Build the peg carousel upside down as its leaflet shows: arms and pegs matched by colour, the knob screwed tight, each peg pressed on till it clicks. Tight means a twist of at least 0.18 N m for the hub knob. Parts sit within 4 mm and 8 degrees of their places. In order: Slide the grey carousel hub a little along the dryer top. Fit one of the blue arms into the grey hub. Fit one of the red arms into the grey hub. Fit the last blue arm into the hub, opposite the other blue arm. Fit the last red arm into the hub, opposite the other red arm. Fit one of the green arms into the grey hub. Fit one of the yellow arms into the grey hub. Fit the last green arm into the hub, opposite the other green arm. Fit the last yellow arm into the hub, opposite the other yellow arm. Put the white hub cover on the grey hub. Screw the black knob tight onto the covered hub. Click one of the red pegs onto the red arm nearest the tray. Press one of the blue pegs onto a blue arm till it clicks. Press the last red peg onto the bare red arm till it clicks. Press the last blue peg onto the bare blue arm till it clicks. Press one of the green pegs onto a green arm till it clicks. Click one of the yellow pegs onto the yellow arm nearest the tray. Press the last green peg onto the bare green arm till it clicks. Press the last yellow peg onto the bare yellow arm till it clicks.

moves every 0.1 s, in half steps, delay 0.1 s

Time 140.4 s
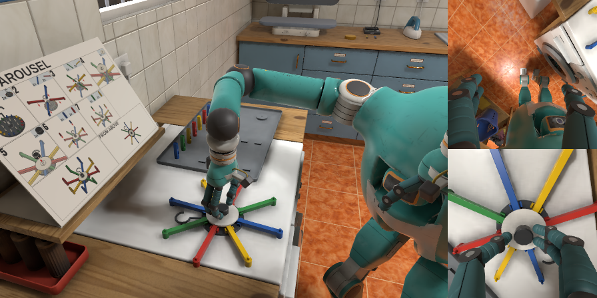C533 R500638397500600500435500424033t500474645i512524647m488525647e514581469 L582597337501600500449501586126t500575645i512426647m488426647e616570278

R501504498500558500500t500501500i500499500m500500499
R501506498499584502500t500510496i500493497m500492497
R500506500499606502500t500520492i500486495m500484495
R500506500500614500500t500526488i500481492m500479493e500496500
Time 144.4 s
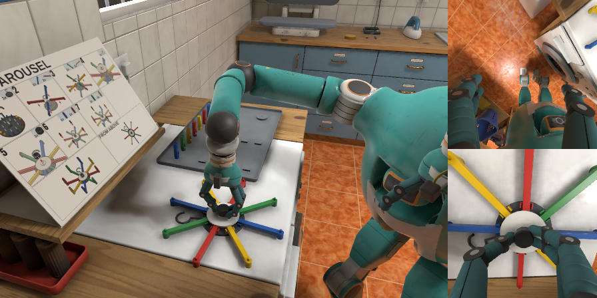C533 R499639397500600499594500466020t500481644i512518645m488520646e514579469 L582597337501600500449501586126t500575645i512426647m488426647e615570278

R498518499503512499500
R500520500502512501500
R500520500500512500500
R498518499501510498500
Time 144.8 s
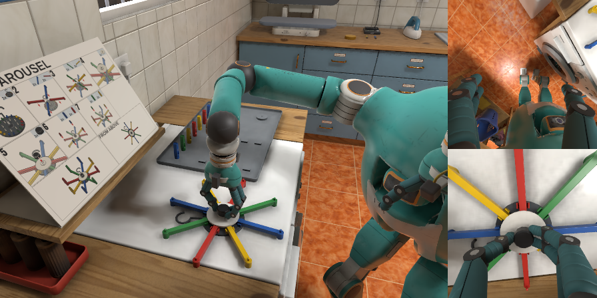C533 R499639397499600500590500456020t500481644i512518645m488519646e514579469 L582597337501600500449501586126t500575645i512426647m488426647e615570278

R498518499501510498500
R498518499501512498500
R498520499500512500500
R498520499502510501500
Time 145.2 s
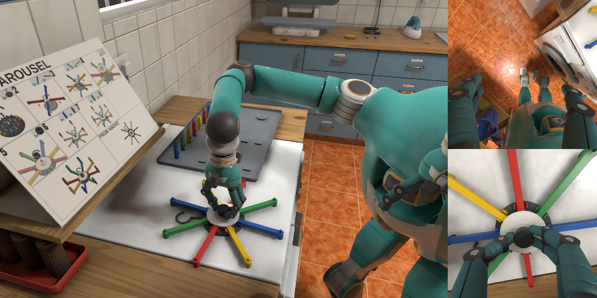C533 R499639397500600500586500449020t500481644i512518645m488519646e514579469 L582597337501600500449501586126t500575645i512426647m488426647e615570278

R499518502503510499500
R499518502501512498500
R498502499500498500500
hold
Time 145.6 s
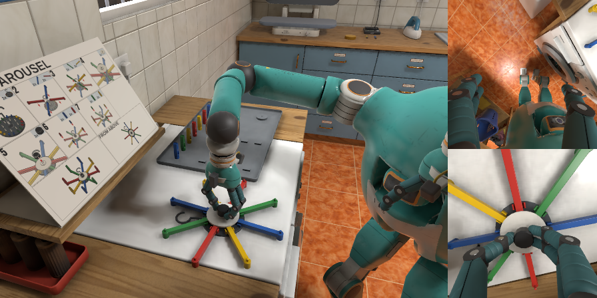C533 R499639396500600500582500443021t500481645i512517645m488520646e514579469 L582597337501600500449500586126t500575645i512426647m488426647e615570278

hold
hold
hold
R498502499500496500500
R498502499502492501500
